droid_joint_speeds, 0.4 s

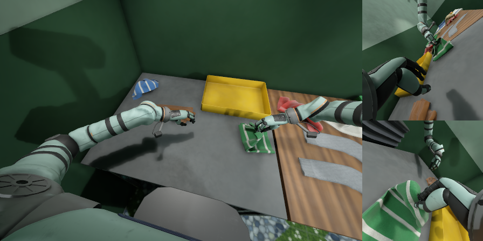R joints 89 57 -123 70 -14 68 39, 500 -229 867, -3 25 -97, -12 96 25, 0, tips 13 29 105, 18 41 105, 3 42 107. L joints 30 49 -40 111 77 -38 -7, 457 83 882, 21 -37 -91, -46 78 -42, 22, tips 9 -23 104, 18 -61 105, 3 -53 105. Torso joints 265. Base. Head 14 49. Camera 122 19 1382, 56 16 -81, 25 -97 -3

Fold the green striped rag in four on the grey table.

[-0.31, -0.11, 0.09, -0.49, -0.06, 0.46, -0.35, 1.00, 0.000, 0.000, 0.000, 0.000, 0.000, 0.000, 0.000, 0.000, 0.000, 0.00, 0.00, 0.00, 0.00, 0.00, 0.00, 0.00, 0.73, 0.000, 0.000, 0.000, 0.000, 0.000, 0.000, 0.000, 0.000, 0.000, 0.000, 0.000, 0.000, 0.000, 0.00, 0.00]
